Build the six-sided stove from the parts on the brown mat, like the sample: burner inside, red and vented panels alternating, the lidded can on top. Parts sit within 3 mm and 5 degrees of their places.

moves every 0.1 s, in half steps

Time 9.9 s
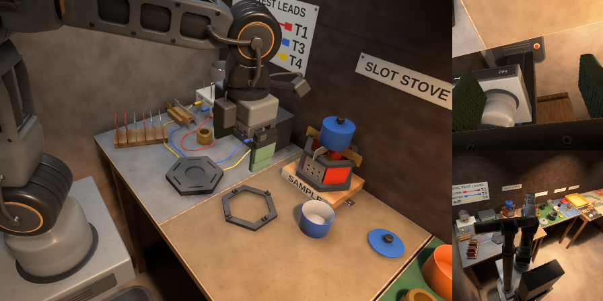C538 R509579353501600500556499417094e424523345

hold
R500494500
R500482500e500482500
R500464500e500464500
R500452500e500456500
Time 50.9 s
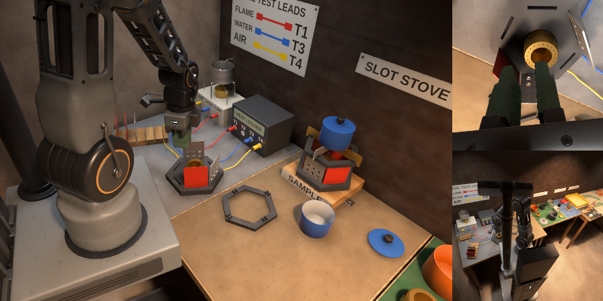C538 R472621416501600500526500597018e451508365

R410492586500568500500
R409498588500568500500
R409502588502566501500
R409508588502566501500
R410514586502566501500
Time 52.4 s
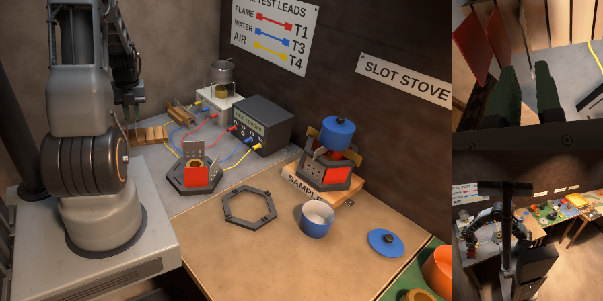C538 R430630456500600500597500524018e437522395

R501544513
R500536504
R501520498502500501500
hold
hold
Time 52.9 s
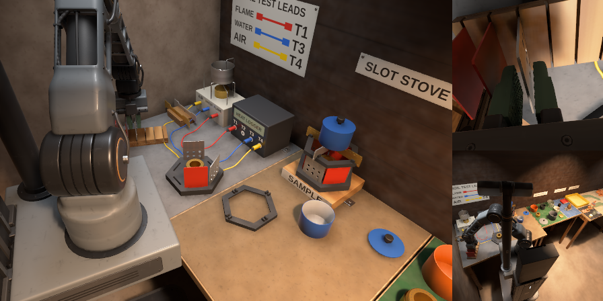C538 R430638458500600500597500525015e437526400

R500500500500500500485
hold
hold
hold
hold
hold
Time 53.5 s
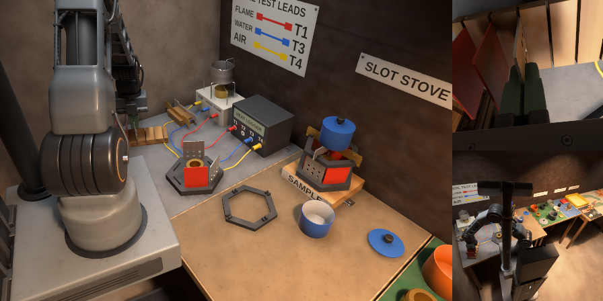C538 R430638458500600500597500525001e437526400

R500476500
R501456498500502500500
R506452492500512500500
R514462482500528500500
R525470471500548500500
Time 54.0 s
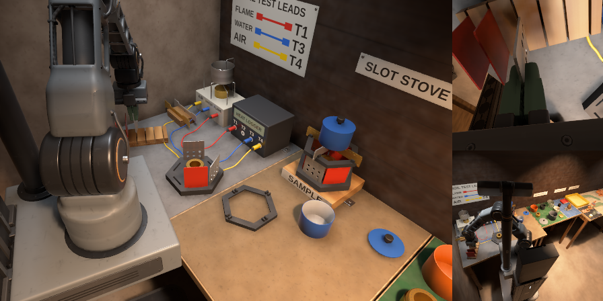C538 R432628455500600501599500510001e438521394

R534476460500564500500
R536482454500572500500
R537488453498574499500
R537492453498576499500
R537496453499576497500
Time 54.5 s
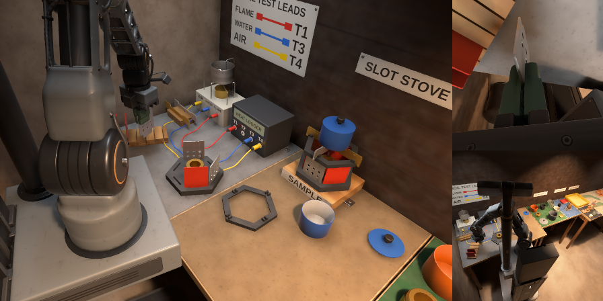C538 R442624443500600500583500444001e443514384

R537496453501578498500
R537498453500576500500
R537500453498576499500
R537502453498576499500
R537502453500576500500
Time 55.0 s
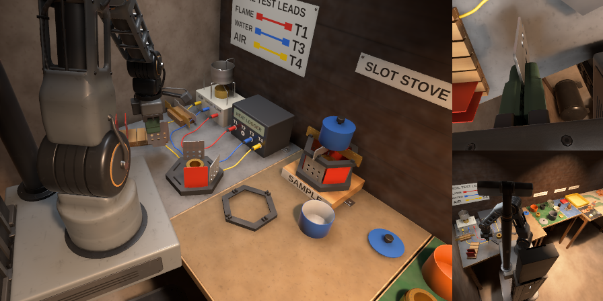C538 R453624430500600500525500403001e446510375

R537504453500576500500
R537506453498576499500
R537508453499578497500
R537512453501576498500
R537514453500574500500
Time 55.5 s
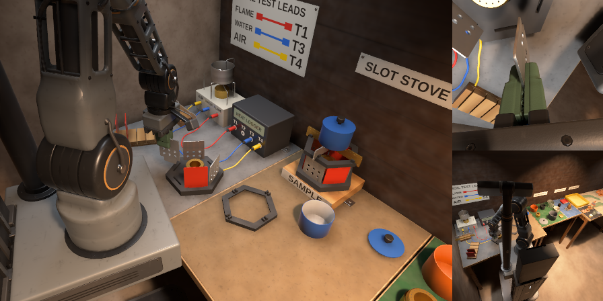C538 R463627417500600501455500411001e449508369

R534520456498570499500
R531524461498564499500
R520526472498546499500
R513524484500528500500
R506516492501512498500
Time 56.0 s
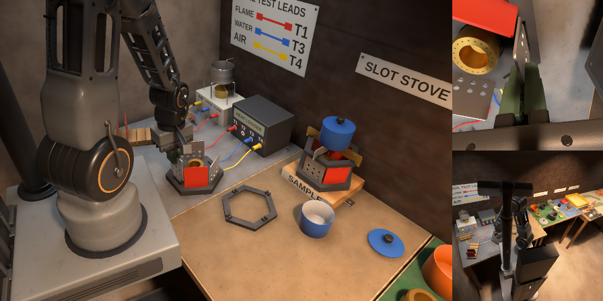C538 R469633409500600500421500439001e453509370

hold
hold
hold
R502500501
R504502502500502500500
R507504503500504500500
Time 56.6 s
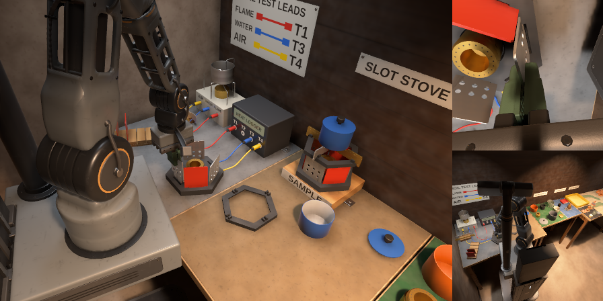C538 R470633409500600500421500439001e453509371

R508504506500504500500
R507506505500502500500
R506510502
R504512502
R504512502
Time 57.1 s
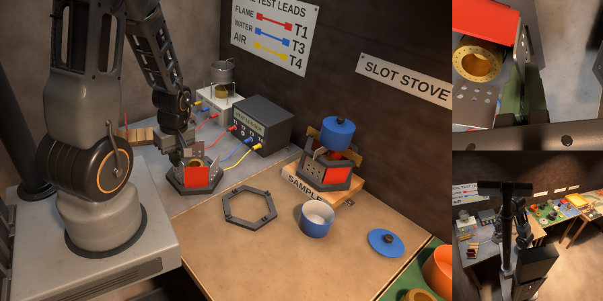C538 R470635409499600499419499441001e455510373

R502500501501500498500
hold
hold
hold
hold
hold
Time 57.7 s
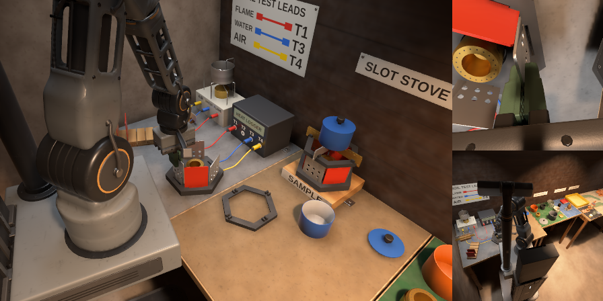C538 R470635409499600499419499442001e455510373

R504496502
R504492502501498498500
hold
hold
hold
R504502502
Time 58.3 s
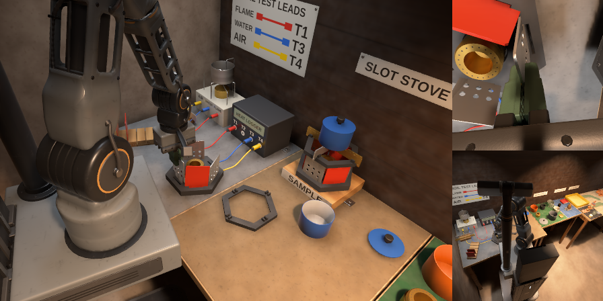C538 R470634409500600500419499442001e454510372

R504504506501498498500
R506504511
R506506511502496496500
R501510503
R498512499
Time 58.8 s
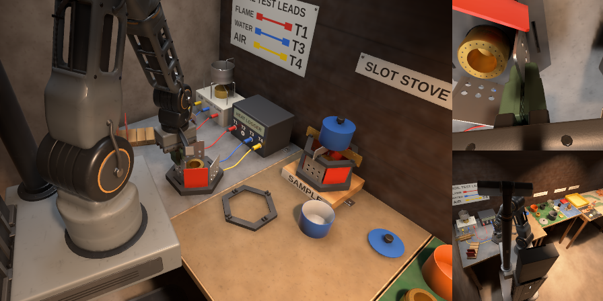C538 R471635411501600500419501441001e455511374

R500516500
R502500501
R500500500
hold
hold
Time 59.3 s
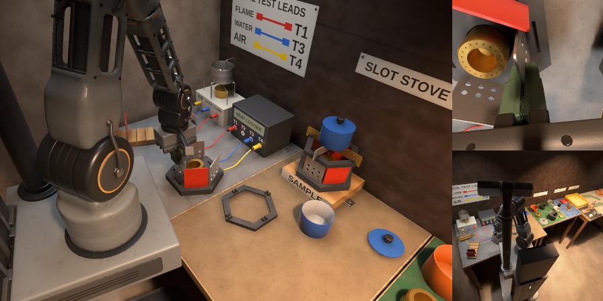C538 R471635411501600500420501441001e455511374

hold
hold
R498496499
R494492498
R488492493501498503500
R486494488
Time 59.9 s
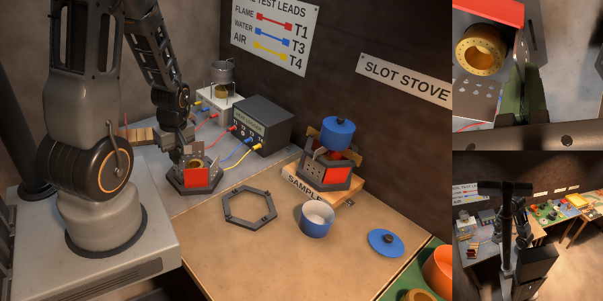C538 R470634410500600500420501440001e454510372

R490498492499498502500
hold
R500500500
hold
hold
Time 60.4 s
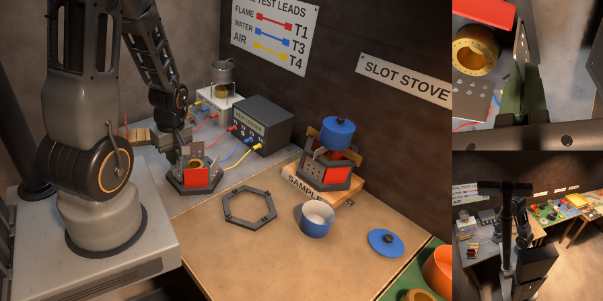C538 R469633409500600500421500439001e453509371

R500502500
R500506500
R500508500
R500510500
R500512500
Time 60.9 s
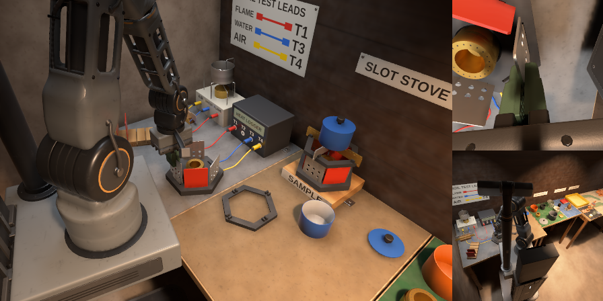C538 R469635409500600500420500439001e454510373

R500512500500498500500
R501512498
R500510500
R500510500
R500508500
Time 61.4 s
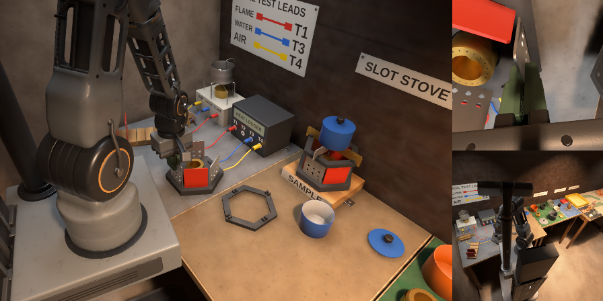C538 R469638409500600500421500439001e455512376

hold
hold
R500500500
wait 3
R500500500500500500513
hold
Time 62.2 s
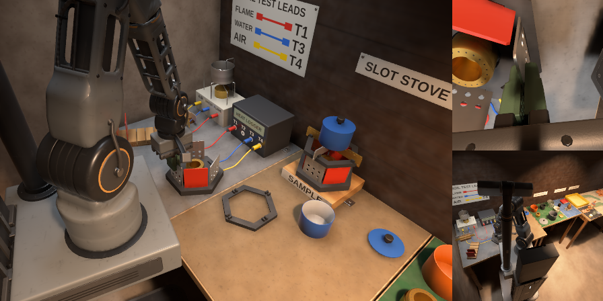C538 R469638409500600500421500439001e455512376

hold
hold
hold
hold
R500490500
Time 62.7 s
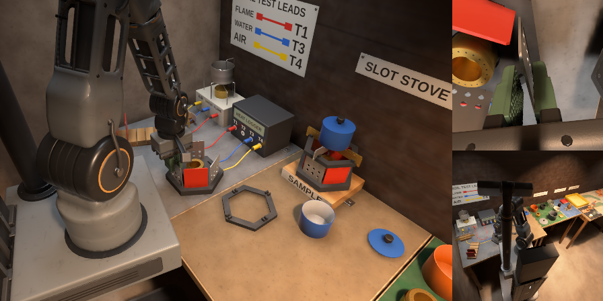C538 R469638409500600500421500439014e455512376

R500470500
R500452500500498500500
R497446503500492500500
R488450512500480500500
R475460524500458500500
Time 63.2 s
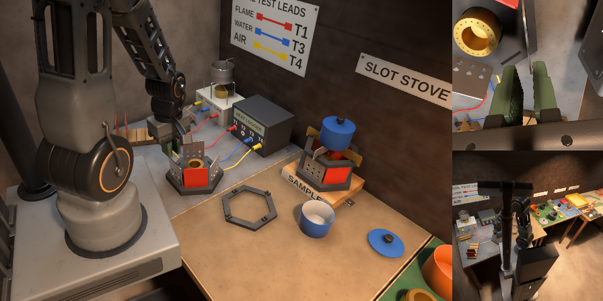C538 R467625411500600500429500430014e450507365

R464470535500438500504
R459480541500428500500
R457486545501424503500
R456490544501424503500
R456492544499422502500
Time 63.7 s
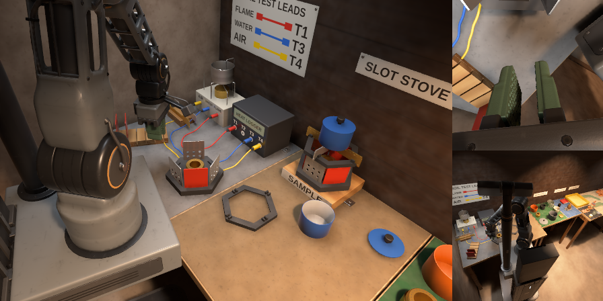C538 R455621422500600500490500401018e447508366

R456494544500420500500
R456496544500420500500
R456498544501424503500
R456500544501422503500
R456500544502422501500
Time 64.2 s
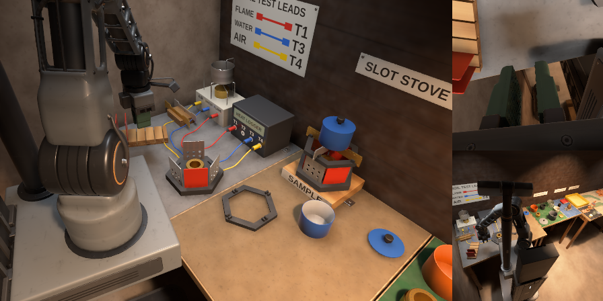C538 R443620435500600500560500420018e444510374

R456502542500422500500
R456504544499422502500
R456508544499422502500
R456510544502420501500
R456512542502424501500
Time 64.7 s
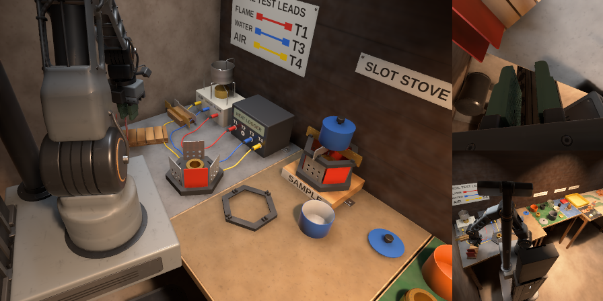C538 R430622447500600500598500482018e439514384

R459518541499428502500
R466524536499438502500
R477526523502458501500
R486522512502476501500
R494512504500490500500
